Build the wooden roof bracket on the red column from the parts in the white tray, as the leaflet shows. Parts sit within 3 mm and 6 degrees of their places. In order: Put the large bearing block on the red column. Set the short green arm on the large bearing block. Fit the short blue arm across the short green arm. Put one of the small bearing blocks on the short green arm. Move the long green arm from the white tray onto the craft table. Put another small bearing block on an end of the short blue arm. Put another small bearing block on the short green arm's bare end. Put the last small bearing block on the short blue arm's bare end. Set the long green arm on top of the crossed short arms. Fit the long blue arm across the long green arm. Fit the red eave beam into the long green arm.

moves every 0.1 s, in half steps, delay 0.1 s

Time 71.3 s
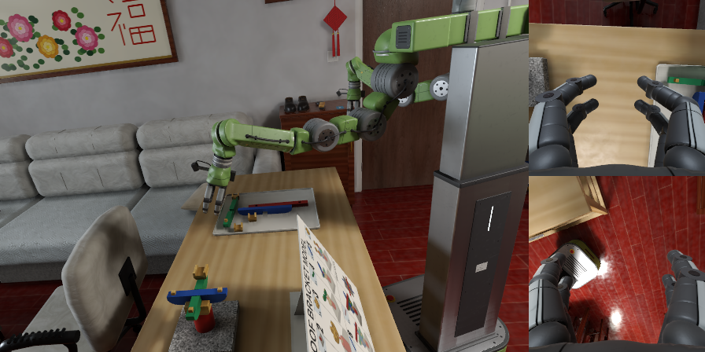C523 R605611671496600500535501594126t518426647i518574647m482574647r482426647e652577615 L444620484466594502505500600052t518534647i518466647m482466646r482534646e537577506

hold
hold
hold
hold
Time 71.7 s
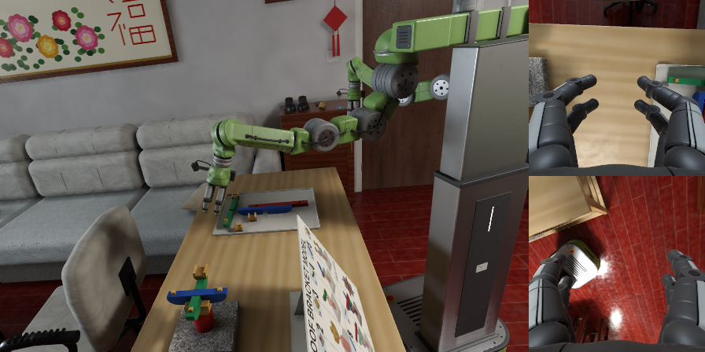C523 R605611672496600500535502594126t518426647i518574647m482574647r482426647e652577615 L443621485466594502505500600052t518534647i518466647m482466646r482534646e537577506

hold
hold
L503506512501492506500t500497500i500503500m500502500r500497500
L504514531500480513500t500495500i500505500m500508500r500492500
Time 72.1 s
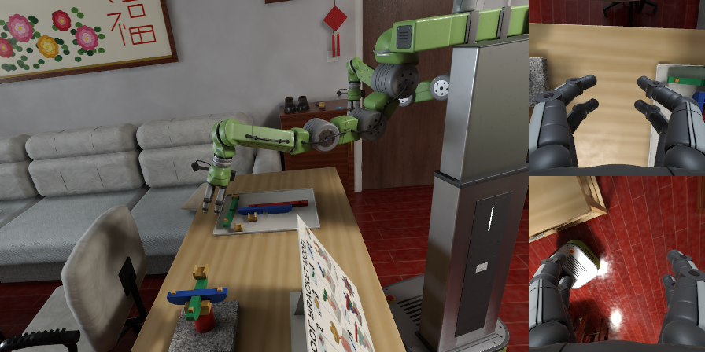C523 R605611671496600500535501594126t518426647i518574647m482574647r482426647e652577615 L444620485466594502504500600052t518534647i518466647m482466646r482534646e537577506

L504530556505462519500t500495500i500506500m500510500r500495500
L506542576512448527500t500495500i500506500m500505500r500495500
L508550590523440529500t500495500i500506500m500504500r500495500
L507552595532438527500t500497499i500504499m500503499r500496499
